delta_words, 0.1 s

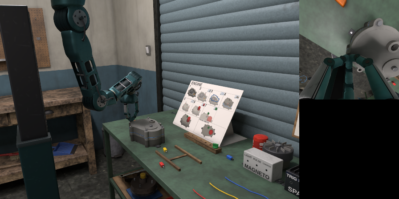R -127 414 1280, 0 100 0, 57 0 -82, 0, tips 0 -8 153, 7 4 153, -5 3 150. Base. Camera 520, -1 24 97, 100 5 0

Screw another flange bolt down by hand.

R left 1 down 8 near 1 cw 30t500510495i487493492m509495496 B500500500
